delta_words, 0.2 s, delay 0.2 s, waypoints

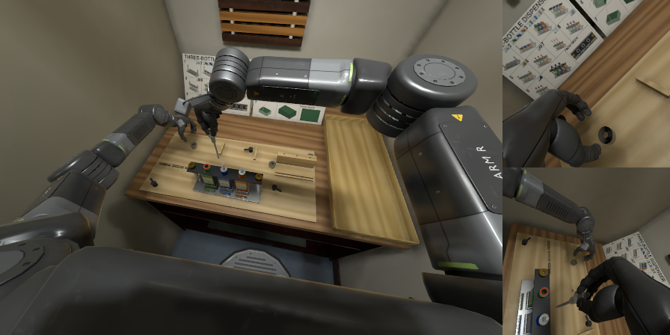R -121 359 383, 1 100 0, -70 1 72, 2, tips 15 37 124, 24 56 125, 6 54 125, -10 42 56, -22 41 51. L -305 591 601, 0 100 0, -38 0 -92, 48, tips 15 -16 124, 24 -78 125, 6 -78 125, -10 -40 66, -21 -39 59. Base. Camera 688, 0 82 57, 100 0 0

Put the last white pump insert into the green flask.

R left 50 down 27 near 13 ccw 4 close 2t501513495i498492497m500494498r500500500l500500500 L right 1 open 1t499500500i500499500m500500500r500500500l500500500 B500500500
